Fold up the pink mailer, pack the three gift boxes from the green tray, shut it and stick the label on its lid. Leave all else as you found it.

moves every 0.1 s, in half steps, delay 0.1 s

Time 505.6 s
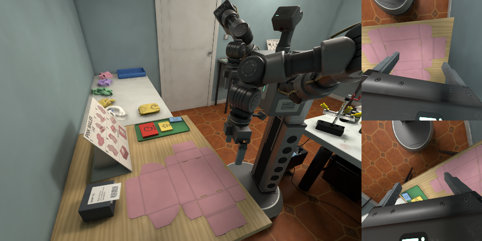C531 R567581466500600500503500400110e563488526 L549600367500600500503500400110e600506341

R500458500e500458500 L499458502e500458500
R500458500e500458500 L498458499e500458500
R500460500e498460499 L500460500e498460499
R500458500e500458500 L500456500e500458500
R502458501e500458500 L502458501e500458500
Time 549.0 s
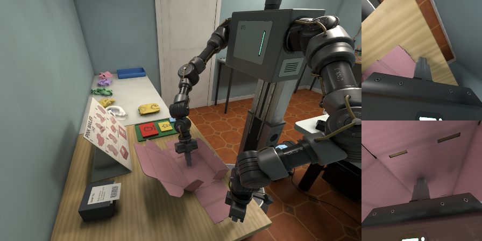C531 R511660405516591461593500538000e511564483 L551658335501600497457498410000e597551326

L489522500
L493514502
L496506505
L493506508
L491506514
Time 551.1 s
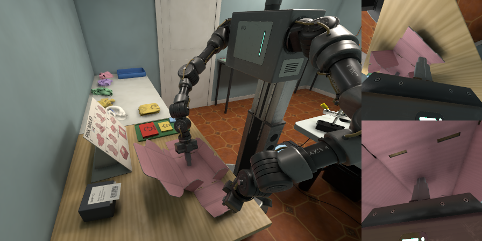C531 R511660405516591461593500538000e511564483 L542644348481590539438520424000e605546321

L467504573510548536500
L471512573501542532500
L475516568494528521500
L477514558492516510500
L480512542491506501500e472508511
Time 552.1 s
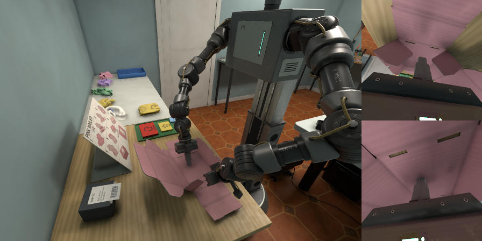C531 R511660405516591461593500538000e511564483 L531646374476583551409500458000e597552326

hold
hold
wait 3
L508504477492490493500
L517508453483476483500
L529510427473462475500
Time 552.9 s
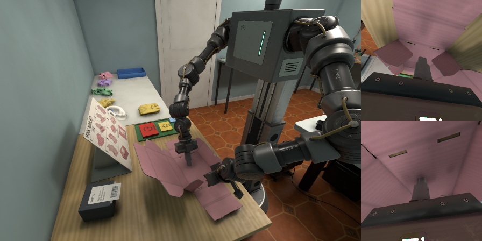C531 R511660405516591461593500538000e511563483 L532647372477584548410501456000e598552326

L537512411467452469500
L542510398462446465500
L543510401462448465500
L542516402463452467500
L541524411468458471500
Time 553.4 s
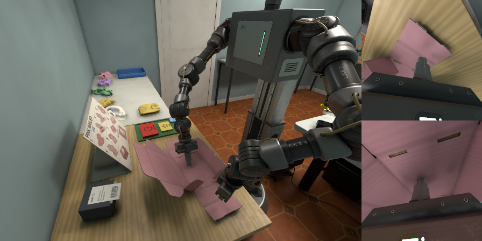C531 R511660405516591461593500538000e511564483 L542649350489599513437503422000e599548324

L532532431481474482500e480506508
L519536454492490493500
L508526477
hold
L498502499500500500500
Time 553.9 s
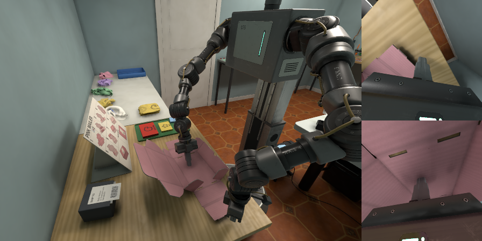C531 R511660405516591461593500538000e511563483 L549656334501600497455498411000e596550325

hold
hold
hold
L498510499
L497518501
L497526503
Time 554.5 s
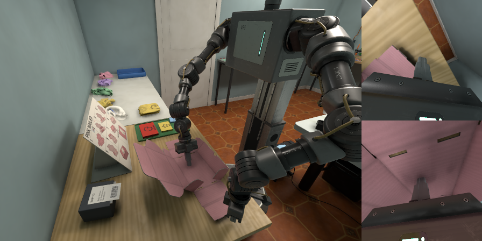C531 R511660405516591461593500538000e511563483 L549657334501600497455498411000e596550325

L497528503
L497522503
L497514503
L497506503
L495506509
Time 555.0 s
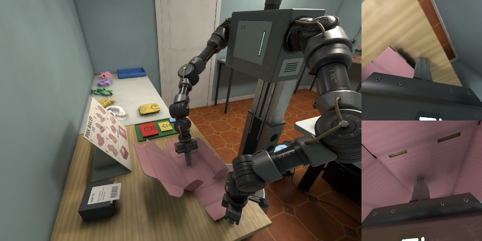C531 R511660405516591461593500538000e511563483 L549661335501600497455498411000e594553328

L493506512
L492506516
L491506514
hold
hold
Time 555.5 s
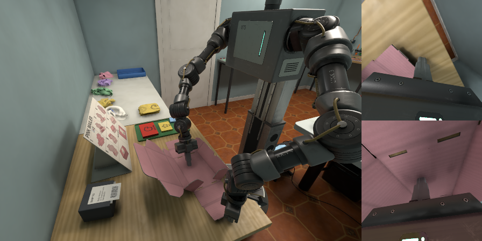C531 R511660405516591461593500538000e511563483 L548661337502600496455497411000e594554328

hold
L494500504
L493492506
L493478506502500501500
L493468508506500502500
L493462508512500507500
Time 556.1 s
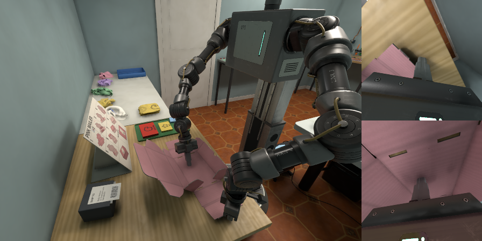C531 R511660405516591461593500538000e511563483 L548659338502600497454498411000e594553327

L491458512522500510500
L488456521536504517500
L483456530549510524500
L476460538550524531500
L470466548546538538500
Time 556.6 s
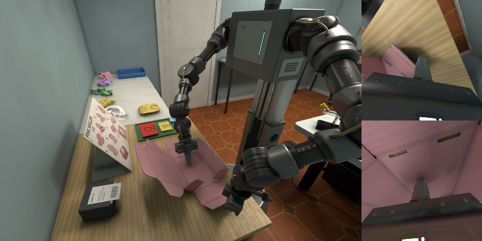C531 R511660405516591461593500538000e511564483 L545648343490597521451514414000e603547322

L463478561534546542500
L463490567521548542500
L466504575510548538500e479516510
L473514575500542530500
L476518570493530519500
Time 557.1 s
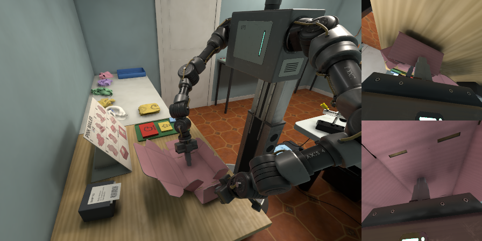C531 R511660405516591461593500538000e511564483 L537643359475581553417510445000e604548323

L478518560491516507500
L482514544491506501500
L485508531494502498500
L491506514
hold
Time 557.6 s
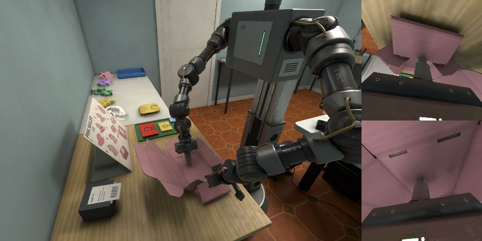C531 R511660405516591461593500538000e511564483 L532646373476583551409500458000e598553326

hold
hold
L508504477492488493500
L516508455482476485500
L528510429473462475500
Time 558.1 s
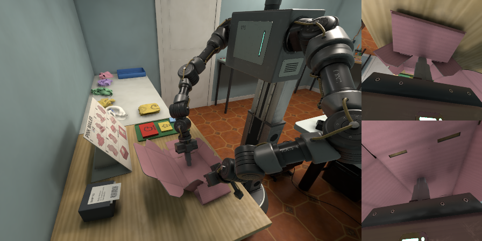C531 R511660405516591461593500538000e511564483 L532647372476584549411501455000e598553326

L542516402464452465500
L544514397462448465500
L543512399462448465500
L541516404463450467500e473492503
L539522412468458471500
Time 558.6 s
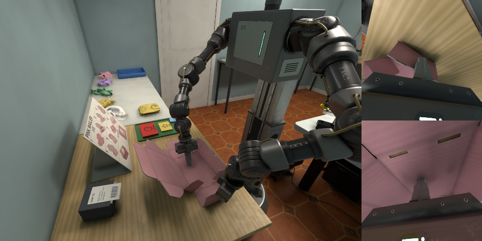C531 R511660405516591461593500538000e511564483 L542649350489598513437503422000e600549324

L532532431479474482500
L521536454
L511526476499498497500
hold
hold
